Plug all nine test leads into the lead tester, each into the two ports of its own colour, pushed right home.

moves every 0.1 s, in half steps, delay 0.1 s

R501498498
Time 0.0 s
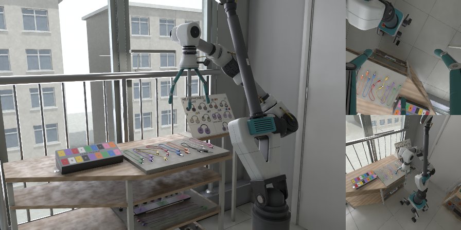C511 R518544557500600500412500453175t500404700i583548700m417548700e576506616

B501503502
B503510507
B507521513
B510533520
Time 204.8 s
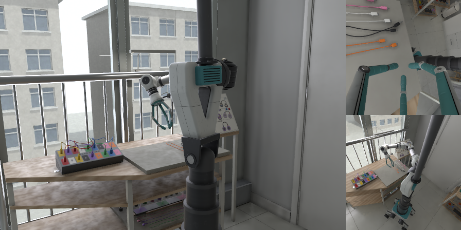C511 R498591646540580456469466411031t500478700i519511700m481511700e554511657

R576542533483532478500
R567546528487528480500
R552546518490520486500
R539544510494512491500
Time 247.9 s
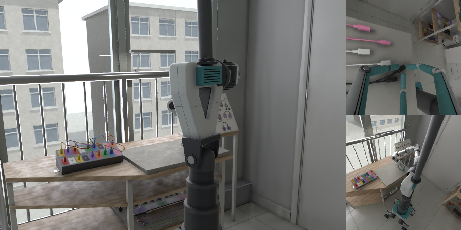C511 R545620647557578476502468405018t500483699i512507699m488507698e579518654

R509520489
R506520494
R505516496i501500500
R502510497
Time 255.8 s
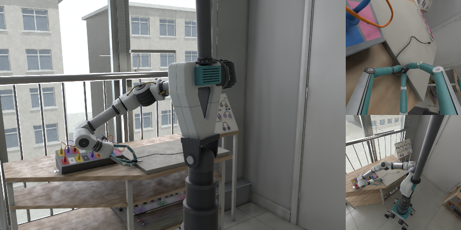C511 R449627604571554545570458442012t500491699i517508700m492506699e468538597

R499488497501500503500t500512496i481490493m517489493
R498472496500500507500m517489492
R493450496499502516500t500511496i483491494m515491493
R489434495499504525500t500508497i486493495m512492495
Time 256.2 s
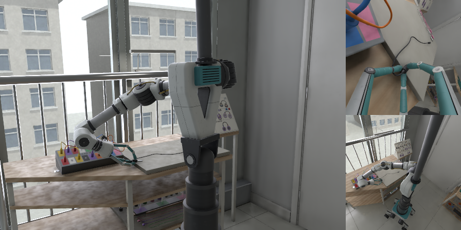C511 R448625604569556545571460442011t500491699i516508700m492505699e468535599

R483426494499506535500
R479424492500506542500
R474426489499506547500t500509497
R470430488498506548500
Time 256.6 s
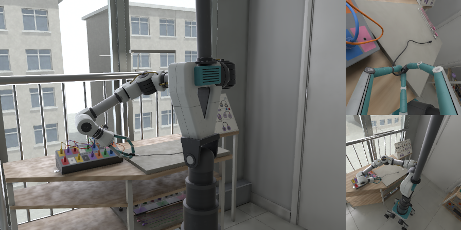C511 R444614603558569543576474440012t500491699i516508700m492505699e472520611

R465432485498508548500
R460436485498508548500
R456438484498508548500
R451442484498506548500
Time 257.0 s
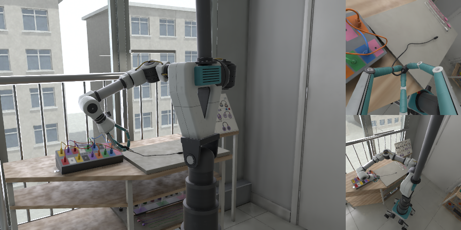C511 R438606601541581541578492438012t500491699i516508700m492505699e477511617

R450446483498506548500
R448450482499506547500
R447456483499506547500
R444460484498506548500
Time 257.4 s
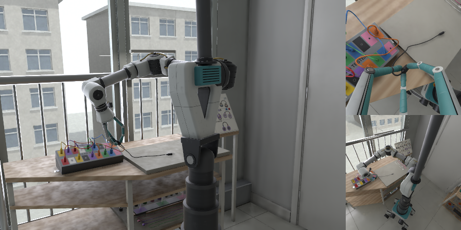C511 R429598599519590539575513435012t500491699i516508700m492505699e481502622

R444466484498506548500e523468516
R444470484498506548500
R446476485498506548500
R447484486500506549500
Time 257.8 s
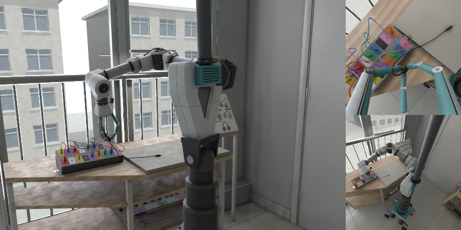C511 R418592597495592538566531432012t500491699i516508700m492505699e485496625

R448490489500506549500
R450496490500506549500
R448504489499506547500
R448516493498504541500
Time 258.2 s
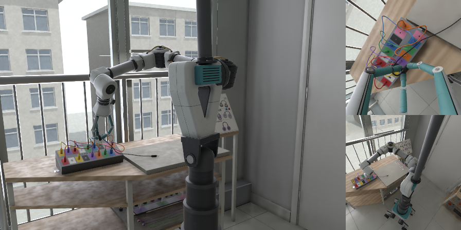C511 R408590595472588538553548430012t500491699i516508700m492505699e487495626

R443530497499504532500
R444544503500502523500
R452550505e478542486
R464550506e483532489
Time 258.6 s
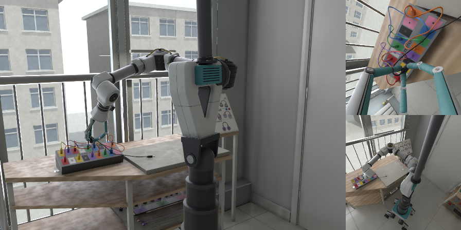C511 R398594595456581538541556428012t500491699i516508700m492505699e486499626

R478538505e488526493
R488524504
hold
R500504500
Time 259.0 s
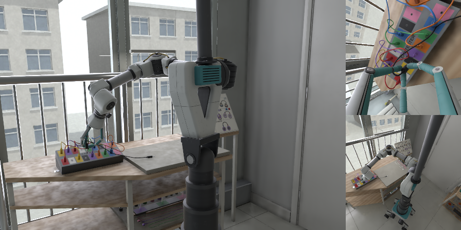C511 R393601596454580538539557428012t500491699i516508700m492505699e483503624

R501500498
hold
hold
hold
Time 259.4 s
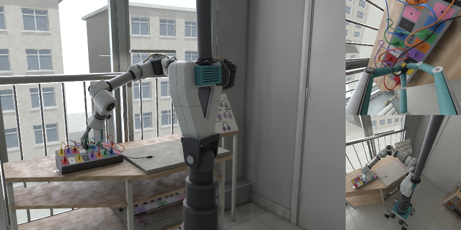C511 R393602596453580538539557428012t500491699i516508700m492505699e483504625

hold
R498508499500498507500t500510497i485493495m513492495
R499516502499496513500i484492494m514492494
R498524503499494516500
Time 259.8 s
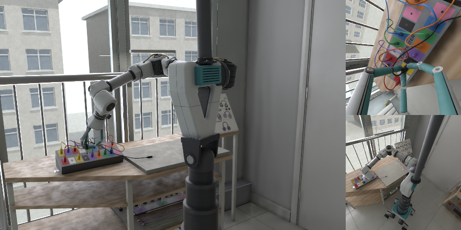C511 R392602596453579538539558428011t500491699i516508700m492505699e483504625

R497524505498494515500t500510496
R498522503498496511500
R499520502
R499516502501500503500
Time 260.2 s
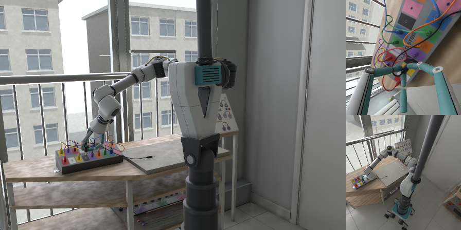C511 R391606597445576536536560429011t500491699i516508700m492505699e486507627

R497512501
R497512501
R496516502
R498518503
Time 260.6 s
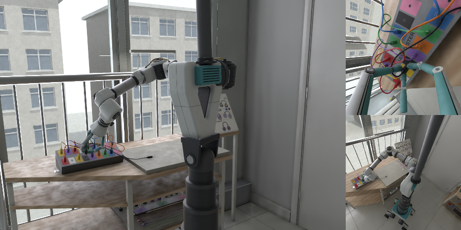C511 R391608598444575536535560429011t500491698i516508700m492505699e485509627

R498518503e498510499
R497518505t500511496i483491494m515491493e498508499
R496522507t500513495i481491493m517490492
R497522508t500514495i479489492m519489491
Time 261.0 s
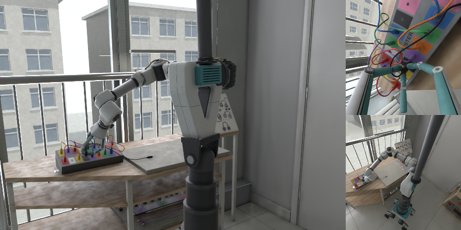C511 R391611599444575536535560429011t500491699i516508699m492505699e485511627

R499524506t500515495m520489491
R499526509
R497526508
R499518506
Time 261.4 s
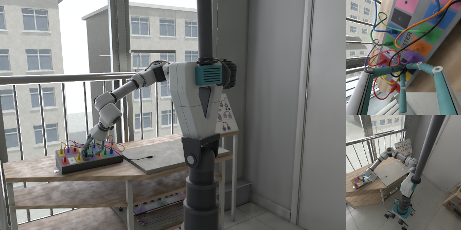C511 R390614600444575536535561429010t500491699i515507699m492503699e485513627

hold
hold
hold
R500502500
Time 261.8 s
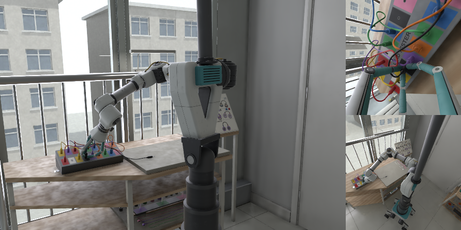C511 R390615600444575536535561429010t500490699i515507699m491503699e485514627

R499498497
R499496497500500500500t500509496i485493495m514494494
Rt500499499i494499498m501501498
Rt500491501i501502501m493506501
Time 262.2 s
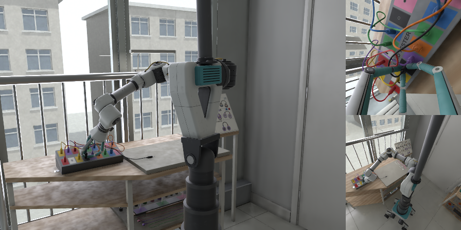C511 R390615600444575536535560429011t500490699i515507699m492503699e485514627

Rt500490501i502503501m492506501
Rt500491501m492506501
Rt500494501m497502500
hold
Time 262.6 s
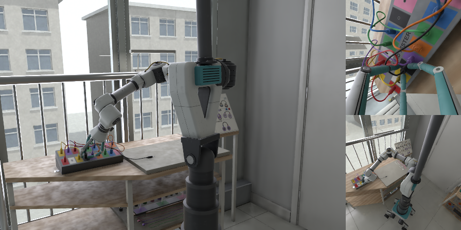C511 R390615600444575536535560429026t500481699i517510700m482510699e485514627

hold
R502494497
R502490497
R500486496500502496500
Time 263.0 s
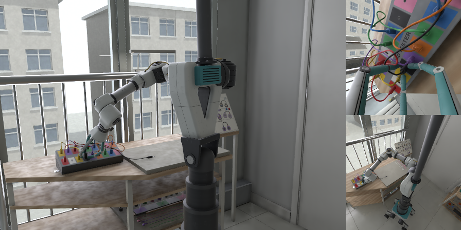C511 R390615600444575536535561429027t500480700i517510700m483510699e485513627

R499482494499504490500
R498474492498508480500
R497464489497512470500
R497452486496514465500t500498500
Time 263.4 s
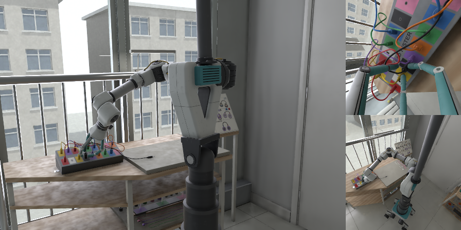C511 R390613599448577537537559428027t500480700i517510700m483510699e484512626

R500442481495514462500
R511432483497508460500t500498501e474464465
R522424483495502459500e484462476
R537426490494498456500
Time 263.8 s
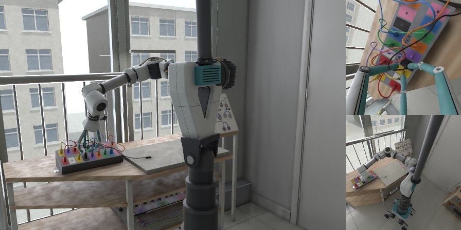C511 R392605597468587538542549424028t500479700i517510700m483510699e479507621

R550436496492494455500t500501500
R562446506494492454500
R573458512494490454500
R583476518494490454500t500501499
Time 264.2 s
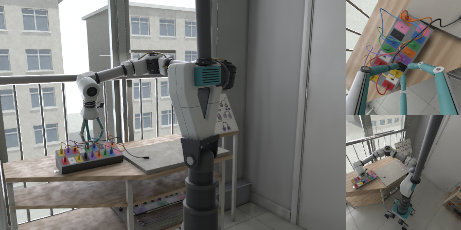C511 R400595597490593535555535424027t500480700i517510700m483510699e479502619

R588492524494490454500
R597506530494492454500
R599516533494492454500
R600526536494492454500
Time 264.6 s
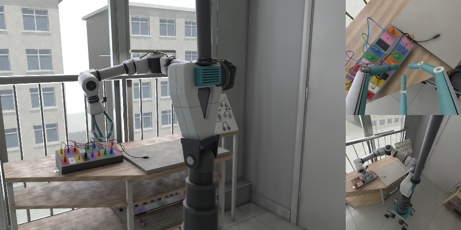C511 R416593601512594531566516426027t500481699i517510700m483510699e481502622

R600536536494490454500
R597546537494490454500
R593552536494490454500
R585560534494492454500
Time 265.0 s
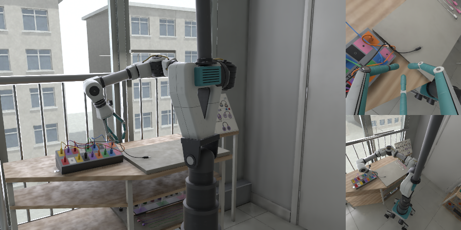C511 R434598607534589529571496430027t500481699i517510700m483510699e484507626

R577566531494492454500
R566570527493492458500
R556570523496492465500
R543564515497494475500
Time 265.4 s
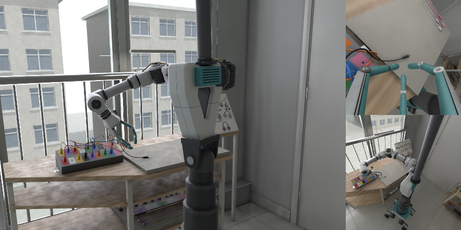C511 R448608613555579528570475434027t500481699i517510700m483510699e484516626

R531554510
R520538505500498493500
R511524502
R506512499
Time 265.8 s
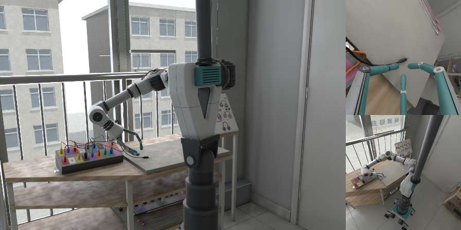C511 R454617615563572528569466436027t500481699i517510700m483510699e483523625

hold
R501500498
hold
hold
R504500505501508498500
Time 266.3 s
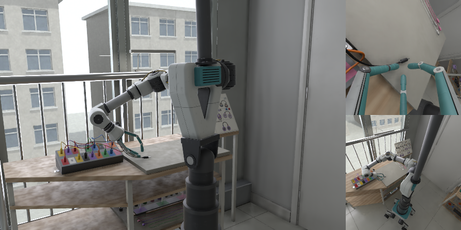C511 R455619616563572529569465436027t500481699i517510700m483510699e483525625

R510502511502516497500
R518506521501526494500
R525508527503532492500
R528510531503536492500
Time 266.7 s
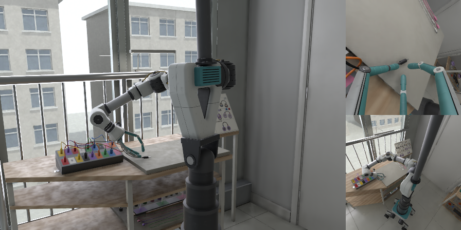C511 R457619618567571523562464430027t500481699i517510700m483510699e484527626

R527512529504534490500
R521516520501524494500
R514520511502514497500
R511520502501506498500
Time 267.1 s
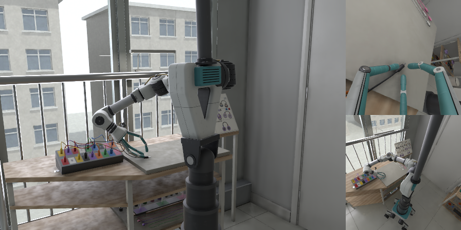C511 R461621621573567512548463420027t500481699i517510700m483510699e486530627

R507516500
R504510498
hold
hold
